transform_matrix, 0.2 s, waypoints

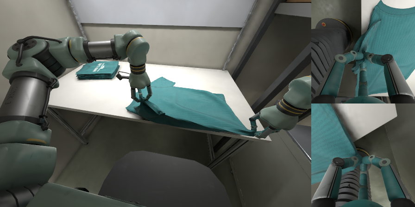R 419 -375 94, 0 0 -100, -87 -50 0, 0, tips 0 -11 144, 5 3 142, -5 5 142. L 469 155 159, -1 0 -100, 87 50 0, 2, tips 0 9 143, 7 -4 142, -8 -5 143. Base. Camera 106 14 503, 70 14 -70, 19 -98 0
right matrix: 0.501 -0.865 -0.001 0.419 -0.865 -0.501 -0.003 -0.375 0.002 0.002 -1.000 0.094; gripper: 0.000; thumb: 0.000 -0.011 0.144; index: 0.005 0.003 0.142; middle: -0.005 0.005 0.142
left matrix: -0.501 0.866 -0.007 0.469 0.866 0.501 0.003 0.155 0.006 -0.004 -1.000 0.159; gripper: 0.002; thumb: 0.000 0.009 0.143; index: 0.007 -0.004 0.142; middle: -0.008 -0.005 0.143
base: 0.000 0.000 0.000

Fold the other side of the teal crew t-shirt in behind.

right matrix: 0.501 -0.865 0.000 0.418 -0.865 -0.501 -0.003 -0.376 0.002 0.001 -1.000 0.091; gripper: 0.025; thumb: 0.000 0.014 0.127; index: -0.021 -0.012 0.119; middle: 0.021 -0.012 0.118
left matrix: -0.501 0.866 -0.003 0.459 0.866 0.501 0.004 0.153 0.005 -0.001 -1.000 0.154; gripper: 0.024; thumb: 0.000 -0.014 0.128; index: -0.020 0.012 0.118; middle: 0.020 0.012 0.118
